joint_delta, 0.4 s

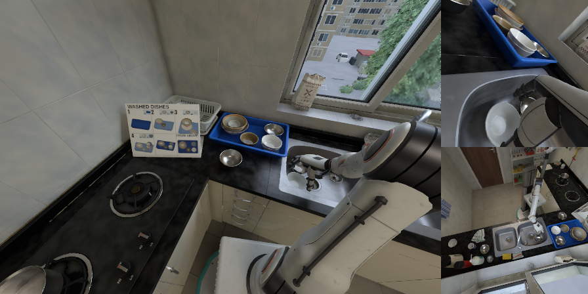R joints 38 22 116 48 44 -118, 545 -219 775, 0 1 -100, 93 38 0, 133, tips 21 -11 177, 34 143 179, 9 143 178, -14 57 93, -30 56 85. Torso joints 411. Base. Camera 22 166 1480, 70 9 -71, 13 -99 0

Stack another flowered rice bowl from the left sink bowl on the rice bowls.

R499546506572466430500t500500500i500500500m500500500r500500500l500500500 B500500500
